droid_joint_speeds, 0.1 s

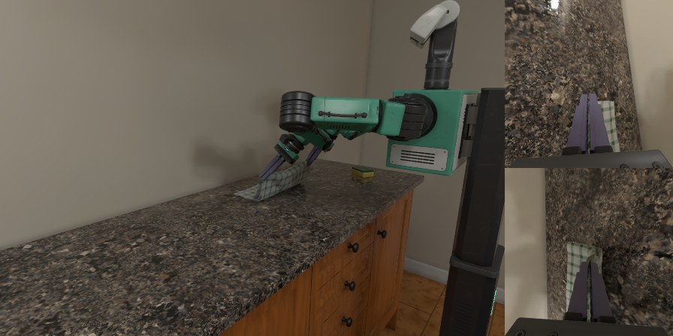R joints 90 51 -107 123 44 -71 -5, 538 -140 104, 58 -5 -81, -82 0 -58, 3. L joints 97 39 -116 119 48 -93 4, 524 178 108, 52 44 -74, 82 1 58, 2. Torso joints 828. Camera -171 1014 405, 65 -72 -24, -75 -67 0

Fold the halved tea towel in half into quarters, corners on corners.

[-0.34, 0.17, -0.36, 0.36, -0.73, 0.00, 0.47, 0.97, -0.31, 0.03, -0.35, 0.36, -0.46, -0.09, 0.55, 1.00, -0.002]
